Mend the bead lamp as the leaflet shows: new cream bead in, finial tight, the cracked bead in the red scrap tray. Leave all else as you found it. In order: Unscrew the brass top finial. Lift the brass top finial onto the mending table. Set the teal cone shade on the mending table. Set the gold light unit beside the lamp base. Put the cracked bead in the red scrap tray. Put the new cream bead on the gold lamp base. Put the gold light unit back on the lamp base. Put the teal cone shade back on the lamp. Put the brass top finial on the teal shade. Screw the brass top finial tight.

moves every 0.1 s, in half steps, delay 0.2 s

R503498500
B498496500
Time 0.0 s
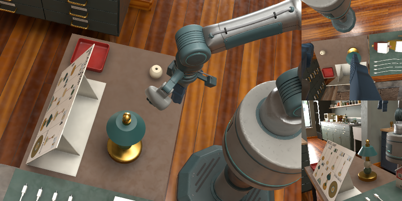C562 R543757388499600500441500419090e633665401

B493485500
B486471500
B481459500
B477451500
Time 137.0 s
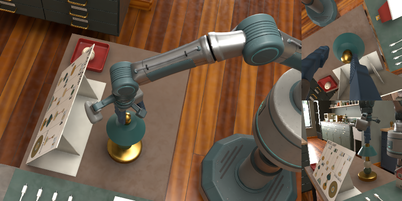C562 R505805393501600500417501444061e593709408

R535406507
R555412509
R569424510
R566442509
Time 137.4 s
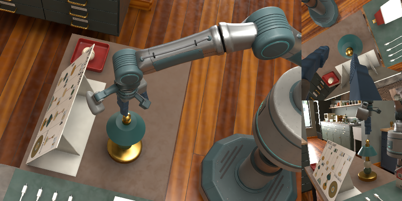C562 R511785394500600500417500444061e602698409

R552460508
R534476505
R521486503
R511492501
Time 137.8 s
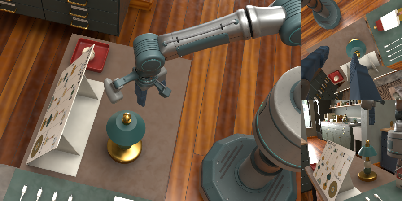C562 R521776396500600500417500444061e612688411

R506494500
hold
hold
hold
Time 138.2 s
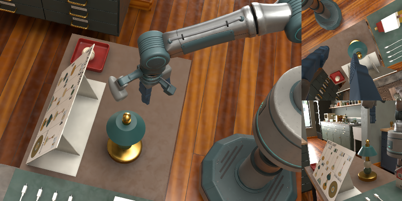C562 R522775396501600500417501444061e613687411

hold
hold
hold
hold
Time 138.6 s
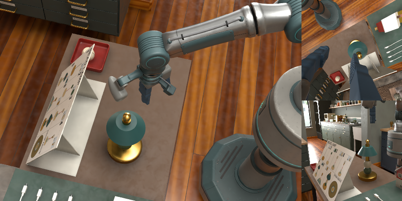C562 R522775396501600500417501444061e613687411

hold
hold
hold
hold
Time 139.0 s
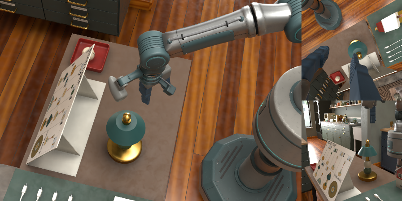C562 R522775396501600500417501444061e613687411

done
